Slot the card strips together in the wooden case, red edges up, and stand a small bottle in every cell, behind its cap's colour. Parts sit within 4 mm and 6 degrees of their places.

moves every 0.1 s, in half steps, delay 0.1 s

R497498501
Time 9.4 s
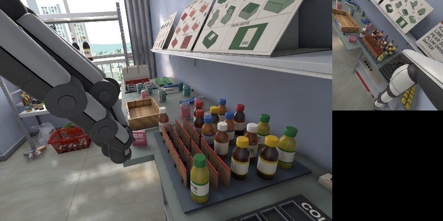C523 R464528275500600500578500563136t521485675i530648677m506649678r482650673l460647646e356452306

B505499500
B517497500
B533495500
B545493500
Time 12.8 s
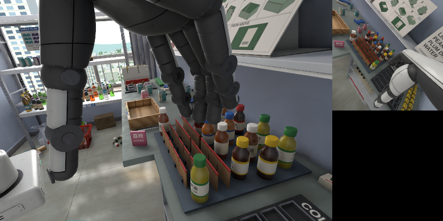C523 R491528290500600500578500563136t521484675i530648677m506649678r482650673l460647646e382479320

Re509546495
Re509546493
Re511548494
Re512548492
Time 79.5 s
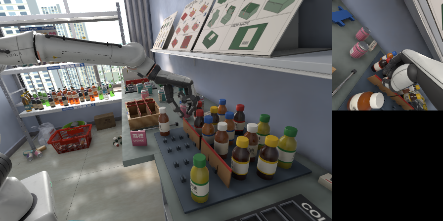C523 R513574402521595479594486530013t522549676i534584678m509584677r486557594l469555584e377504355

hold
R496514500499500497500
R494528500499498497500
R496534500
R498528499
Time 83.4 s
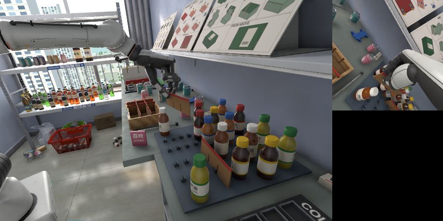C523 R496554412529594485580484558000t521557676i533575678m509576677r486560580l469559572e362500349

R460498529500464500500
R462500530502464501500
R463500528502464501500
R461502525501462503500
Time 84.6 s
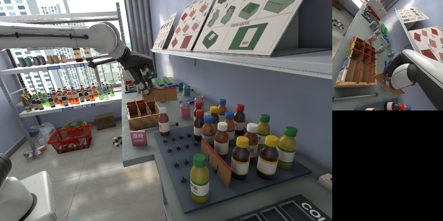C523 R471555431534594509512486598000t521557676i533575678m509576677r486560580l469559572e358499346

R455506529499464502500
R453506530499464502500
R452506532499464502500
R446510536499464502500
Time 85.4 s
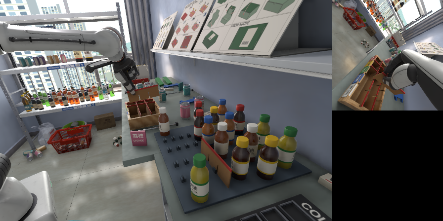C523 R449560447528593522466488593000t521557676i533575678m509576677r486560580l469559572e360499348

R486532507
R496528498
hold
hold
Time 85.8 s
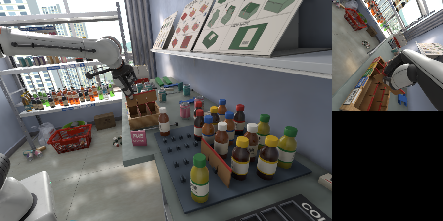C523 R448566449527594522467487593000t521557676i533575678m509576677r486560580l469559572e360499348

hold
hold
R500502500499500502500
R497506501498502504500
R497508501
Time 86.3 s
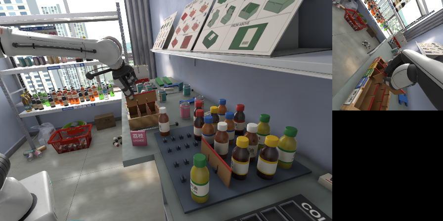C523 R447567449526594522467488594000t521557676i533575678m509576677r486560580l469559572e360499349

R498506499
R501506498
R501508498
R499510497
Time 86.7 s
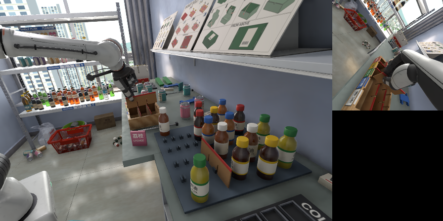C523 R447568449526594521468487594000t521557676i533575678m509576677r486560580l469559572e361499349

R498510499
R498510499
R499510497
R499508497
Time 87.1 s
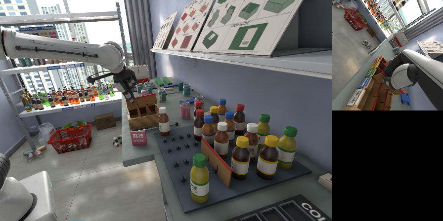C523 R447571449526594521468488594000t521557676i533575678m508576677r486560580l469559572e361499349

R498508499
R496508498
R495508496
R497508497
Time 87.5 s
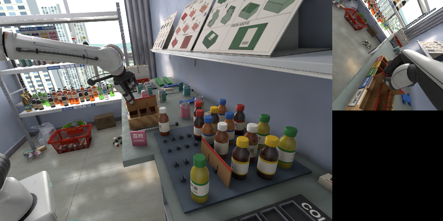C523 R447573449526594521468488594000t521557676i533575678m509576677r486560580l469559572e360499349

R501508498499502502500
R504508500500502506500
R506508500499500508500
R508508501497500507500
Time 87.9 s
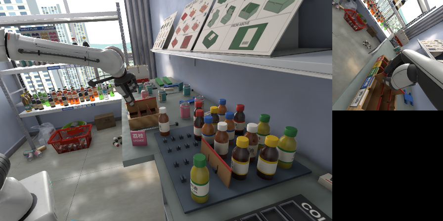C523 R447575449522595521469487594000t521557676i533575678m508576677r486560580l469559572e363500350

R504508500498500506500
R501508498
R501510498
R500510500
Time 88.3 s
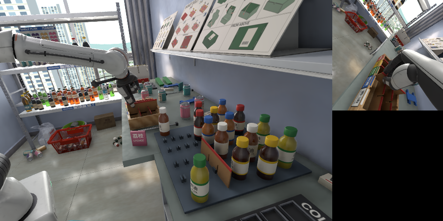C523 R448577449520596520469487594000t521557676i533575678m508576677r486560580l469559572e365500351

R500510500
R501510498
R501512498
R501510498
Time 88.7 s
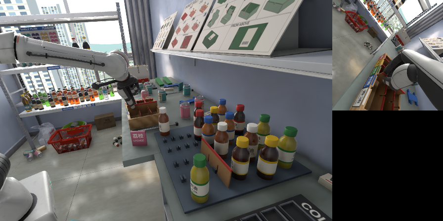C523 R448580449520596519469487594000t521557676i533575678m508576677r486560580l469559572e365500352

R500510500t502521492m499490495r499502499
R501510498
R501512498
R501510498
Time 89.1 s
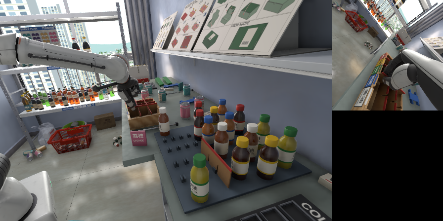C523 R448582449520596520469487594000t521557676i533575678m508576677r485561579l469559572e365500352

R500510500
R500512500
hold
hold
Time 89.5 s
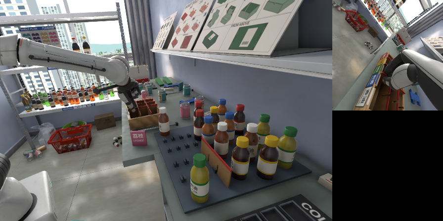C523 R448584449520596520469487594000t521556676i534575678m508576677r485561579l469559572e366501352

hold
Rt501512496i499493497m500495497
Rt500501500i500499500m500499500l500500501
R501500498t500499500i500501500m500501500l500500501
Rt500499500i499502500m500501500l501500500
R500492500t500498500i499502500m500502500l501500500
R500480500t500498500i500502500m500503500
R499472497t500496500i500503500m500504500
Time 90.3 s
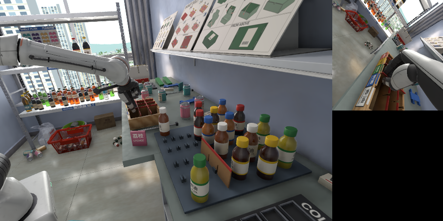C523 R448583449520596520469487594003t521554676i533578678m508578677r485561579l469559572e365501352

R499472497m500502500
R501468498t500498500i500504500m500502500r501497504l501497504
R503466493t500499500m500502501r500498504l500498504
R513466475m501502501r500497509l501498508
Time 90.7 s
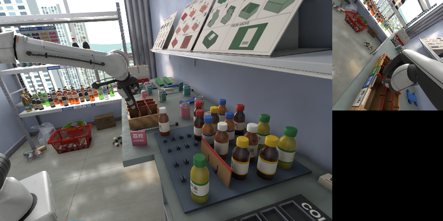C523 R448577449520596520469487594010t521551676i533582678m508582677r486559582l469557575e364500351

R525466456r500499506l501499505
R538466435502510501500l501500502
R548464420504520502500r500500503l501500502
R550464415505528504500
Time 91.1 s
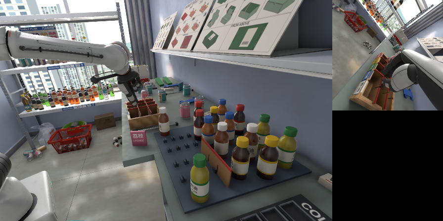C523 R455570438521596520474486595011t521550676i533583678m509583678r486558589l469556580e363500348

R550466415505532504500r500500503l500500502
R549472418505536504500r500500503l500500502
R547474424505536504500
R542478429503536503500r500499502l501500502
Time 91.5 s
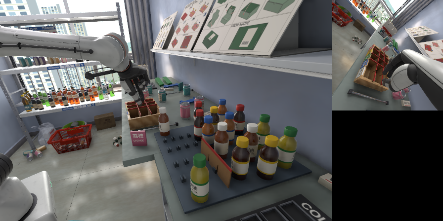C523 R466563420522596520498480598011t521550676i533583678m509583678r486558593l469556583e358499344

R541482433503536503500
R539484436504536502500
R541486437506536502500
R538488440506536502500t500499500
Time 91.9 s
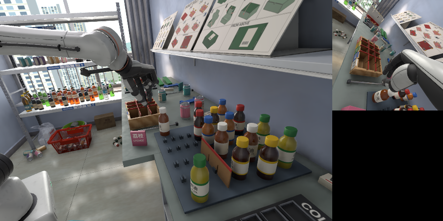C523 R475559406524596517525477594011t521550676i533583678m509583678r486557594l470556585e355499343

R540492441503534503500
R542494441503536503500
R541498443506536502500
R541504443506536502500
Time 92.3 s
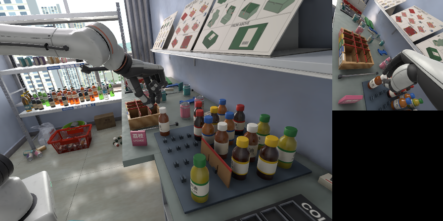C523 R484558393524596515549474583012t521549676i533583678m509583678r486557594l470556585e354499342

R545506443504536502500
R548510442504536502500
R548512442504534502500
R550514441504536502500
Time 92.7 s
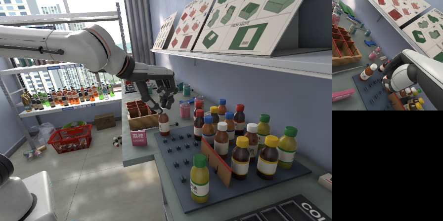C523 R494559380525596513570473566012t521549676i533583678m509583678r486557594l470556585e356499342

R556516439504536502500
R560518434504536502500
R561522430504534502500
R567524428504534502500
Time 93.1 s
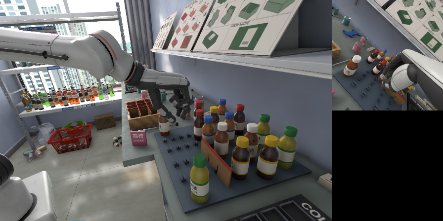C523 R507563366525596510586473544012t521549676i533583678m509583678r486557594l470556585e363499342

R569526427504530502500
R570526436502520501500
R564526449499510497500
R552528463
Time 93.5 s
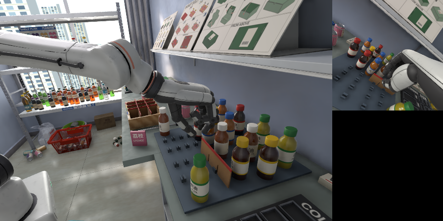C523 R522569351524597509593474527012t521549676i533583678m509583678r486557594l470556585e376503340

R533524477499502497500
R515512491
hold
R497498501
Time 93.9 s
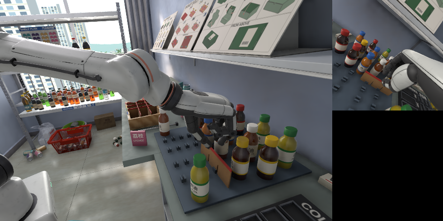C523 R528573347525597508593474526012t521549676i533583678m509583678r486557594l470556585e381504339

hold
R497500501
R499512502499500497500
R499528502499502497500
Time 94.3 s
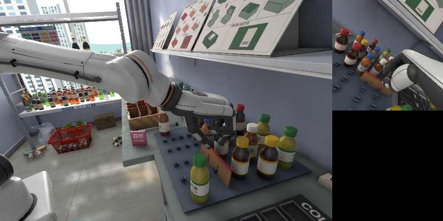C523 R528573347526596508593473526012t521549676i533583678m509583678r486557594l470556585e381504339

R499534502
R497528501
R498524499
R498522499
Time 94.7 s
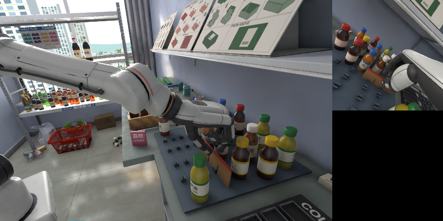C523 R528580347526596507593473526012t521549676i533583678m509583678r486557594l470556585e382504339

hold
hold
R498498499
hold
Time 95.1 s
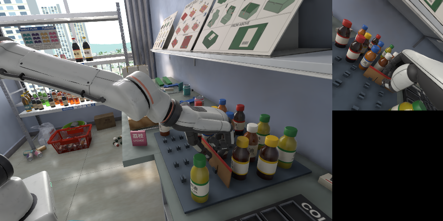C523 R528583347527596507593473526012t521549676i533583678m509583678r486557594l470556585e382505339

Rt500502500i500497500m500497500
Rt500504500i500495500m500495500
Ri500494500m500495500
Rt500504501i500494500m500495500
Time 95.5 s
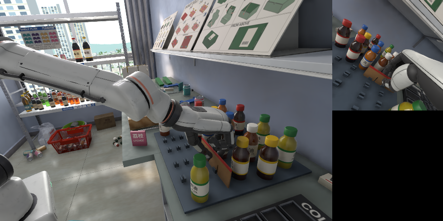C523 R528583347527596507593473526006t521552676i533579678m509579678r486557594l470556585e382505339

Ri500495500m500495500
Rt500502500
Rt501509497i499495498m499497498r500500498l500500499
Rt502518493i498492496m499493496r500500496l500500496
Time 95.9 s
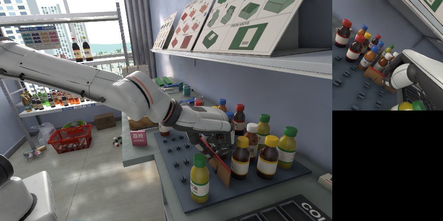C523 R528583347527596507593473526001t521553677i534575679m509575679r486557594l470556585e382505339

Rt503525490i497489495m499490494r500500496l501500496
Rr500500496l501501496
R499494502i497487495m499489494r500500496l501501496
R499486502r500500496
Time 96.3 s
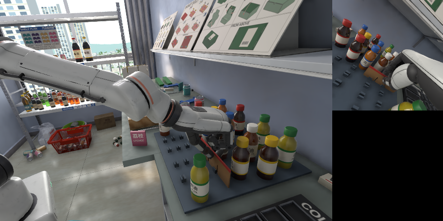C523 R528583347526596507593473526000t521556676i533575678m509575677r486557589l470557580e382505339

R498478499r500501496l500501497
R498470499t503524491m499489495r500501496l500501497
R496466500
R485460505r500501496l500501497
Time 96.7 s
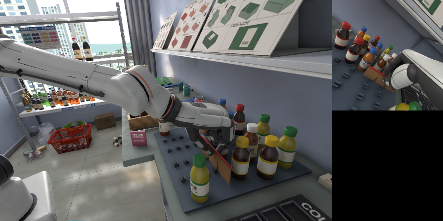C523 R528578347526596507593473525000t521556676i533574678m509574677r486557584l470558575e381504339

R472458510
R454456528
R437452548498498499500r499502499l500501499
R429450562498488499500
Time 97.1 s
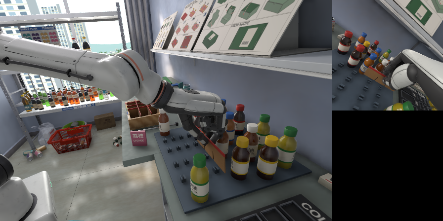C523 R521569351527596507593472526000t521555676i533574678m509574677r486558581l469559573e370501341

R431452567497476501500
R438458565497468503500r500502499
R444460563497464503500
R450464557498462504500
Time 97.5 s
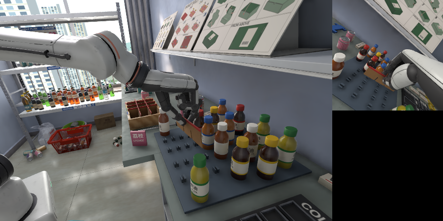C523 R507560365526596509586472542000t521555676i533574678m509574677r486561580l469560572e360499342

R456466555498462504500
R459470552499462502500
R462472549499462502500
R464474550498462504500
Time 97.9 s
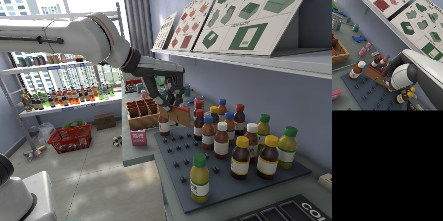C523 R497553377523596513571474565000t521555676i533574678m509574677r486561579l469560572e359499342

R466476551498462504500
R466478551497462501500
R469480550497464501500
R470484552498464504500
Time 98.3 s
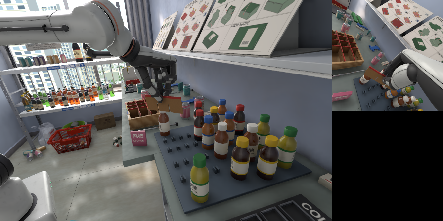C523 R490548388519597516551477583000t521555676i533574678m509574677r486561579l469560572e363499343

R469488554498462504500
R471492555498462504500
R471494555499462502500
R472502558497462501500
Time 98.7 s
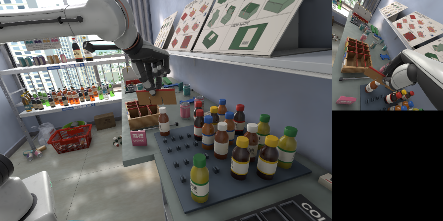C523 R483545400513598518527479594000t521555676i533574678m509574677r486561579l469560572e369501344

R470506561497464501500
R469512565498464504500
R468518567498462504500
R468524573497462501500
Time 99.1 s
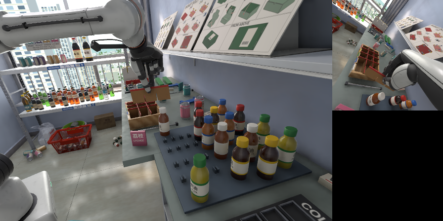C523 R476547414508598518500482598000t521555676i533574678m509574677r486561579l469560572e377503348

R463528578497464501500
R460532585499466502500
R460536585499472502500
R468536567499484502500
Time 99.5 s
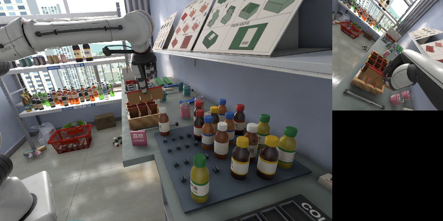C523 R468554431503599517475484595000t521555676i533574678m509574677r486561579l469560572e384506355

R477534545
R486532522
R495530507
R498520499
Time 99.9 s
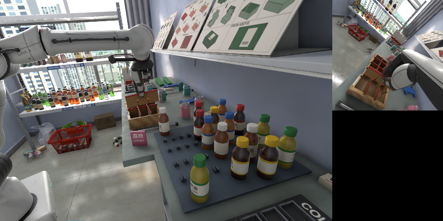C523 R463562440501599516470485594000t521555676i533574678m509574677r486561579l469560572e383507357

Rt502524491m499490495
hold
hold
hold
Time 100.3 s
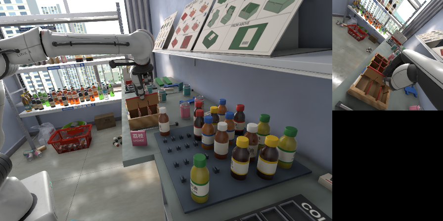C523 R463564440501599517471484594000t521555676i533574678m508574677r486561579l469560572e383506357

R498502499
R498506499
R498508499
R498506499
R499506497
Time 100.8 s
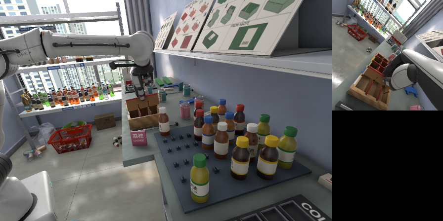C523 R463565440501599517471484594000t521555676i533574678m508574677r486561579l469560572e383506357

R499508497
R499510497
R498510499
R498510499
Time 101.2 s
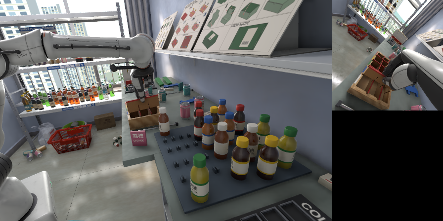C523 R463568440501599517471484594000t521555676i533574678m508574677r486561579l469560572e383506357

R498510499
R499510497
R497508497
R494506498
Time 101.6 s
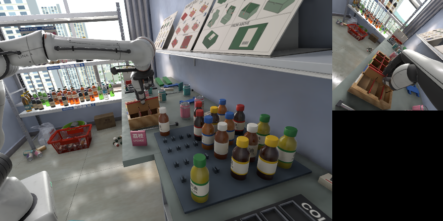C523 R463570440501599517471484594000t521555676i533574678m508574677r486561579l469560572e383506357

R494506498
R498506499
R503508499500500504500
R504510500500500506500
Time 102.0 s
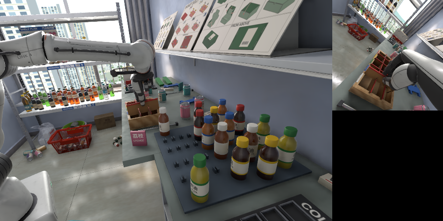C523 R463572440501599517471484594000t521555676i533574678m508574677r486561579l469560572e384507357

R504510500498500506500
R504508500498500506500
R503508499500500506500
R501510498
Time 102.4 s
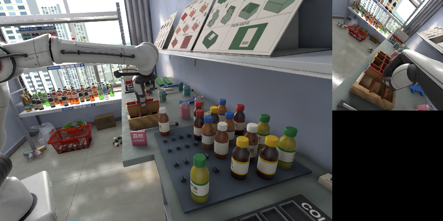C523 R464574440496599515472484595000t521555676i533574678m508574677r486561579l469560572e387509358

R498508499500500500500
R498508499
R498510499
R501510498
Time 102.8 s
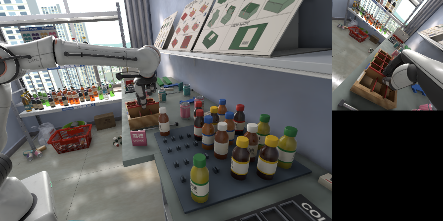C523 R464577440495599515472484595000t521555676i533574678m508574677r486561579l469560572e388509359

R500510500
R498510499
R499510497
R499508497
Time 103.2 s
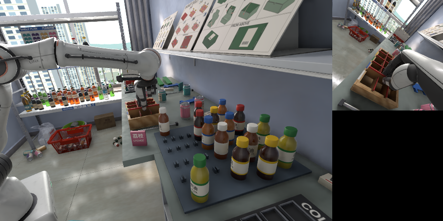C523 R464579440495599515472484595000t521555676i533574678m508574677r486561579l469560572e388509359

R499510497
R498510499
R498510499
R498510499
